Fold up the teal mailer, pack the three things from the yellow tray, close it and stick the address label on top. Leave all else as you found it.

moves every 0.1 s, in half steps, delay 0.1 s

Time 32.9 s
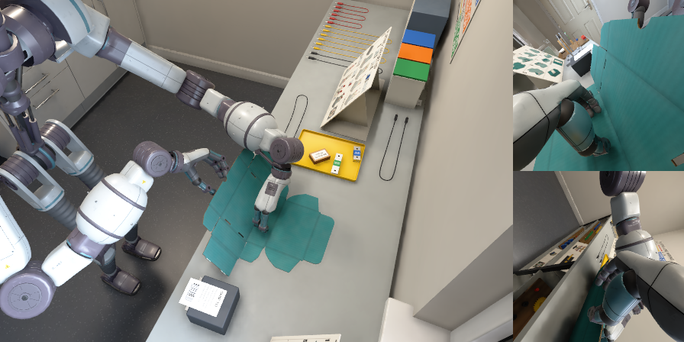C553 R458741424554580475540501592051t522522653i530594655m506593655e347728334 L500770409500600501541499591060t522482653i530402654m506401654e438719512

R462502526501500502500
R523522507496500495500
R563534493494500489500
R568536489494500487500t500499500i500501500m500501500 L500522503
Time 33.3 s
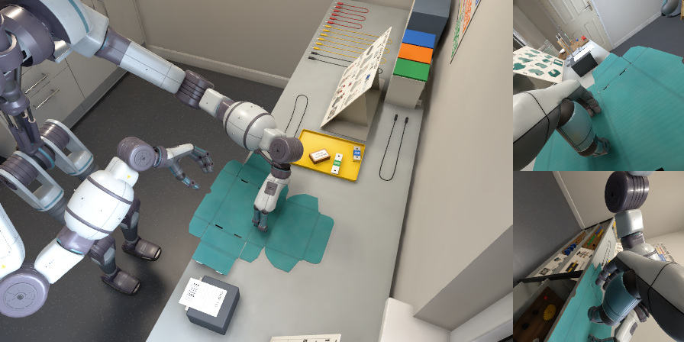C553 R450744429554580475541501591051t522522653i530594655m505593655e344732337 L500770409500600500541500591060t522482653i530402655m506401654e438719512

R559550484496500483500t500495500i500504500m500505500 L500498503
R548568480498500478500 L502466503500498500500t499498500i500501500m500501500
R540580476500500477500i500503500 L519434498502486499500t500495500i500506500m500505500
R535580477500500477500t500499500 L535414493504472499500m500508500
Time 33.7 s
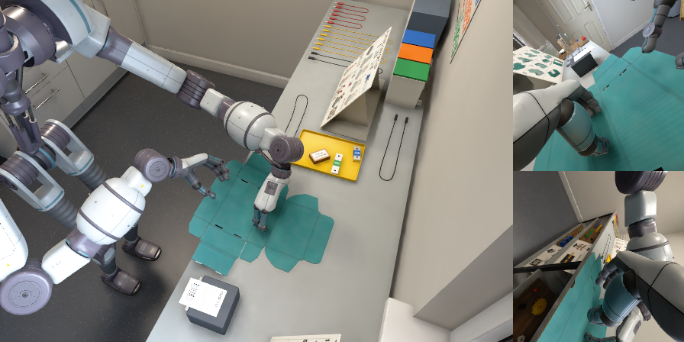C553 R460753426562574473541499591058t521519653i530597655m505597655e341734338 L500769409500600501540500591059t521481653i530401655m506402654e438719513

R528576480499500480500 L542422489506462501500t500496500i500506499m500505500
R523570484499500486500 L546432487506460501500t500496500i500506499m500505500
R515558490501500492500 L552440484506458501500i500504500
R509546495 L552452482506460501500t500496500
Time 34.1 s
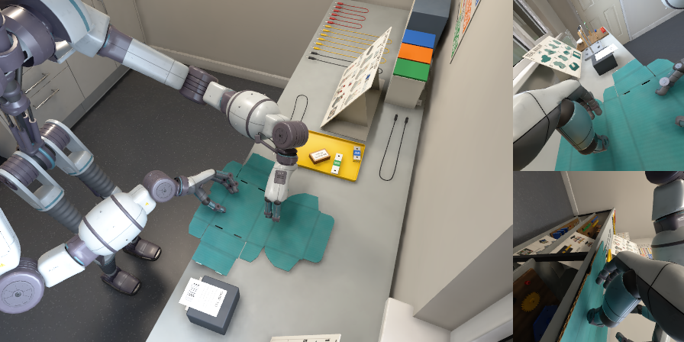C553 R467767422570566473541494591060t521518653i530598655m505598655e334738341 L508752408500600504518496598046t521476653i530410654m506409654e442714512

R502530499 L554468478506460501500t500493499i500504500m500502500
L554480475507460499500t499500500i500501500m500501500
R502516499498500501500 L558490474507460499500t499500500i500499500
R502516499t504500500 L563492473506460501500t500501500
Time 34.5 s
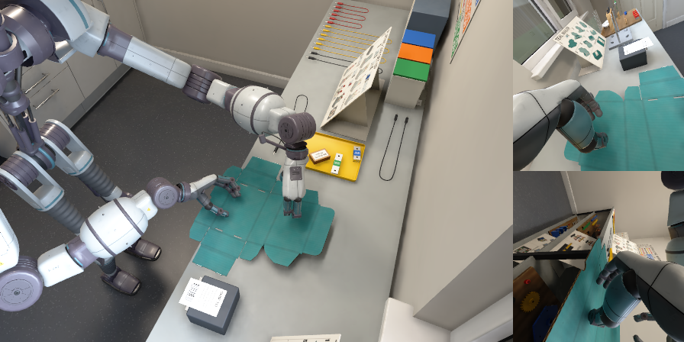C553 R468771422572564473541492591059t519518653i528598654m505598655e332739342 L518743404497600508490492599038t521471653i530414655m506412654e446709507

Ri503501500 L563492473506460501500
L562492471506460501500
Rt505500501 L560492470506460501500
Rt506500501i504501501 L562492471506460501500
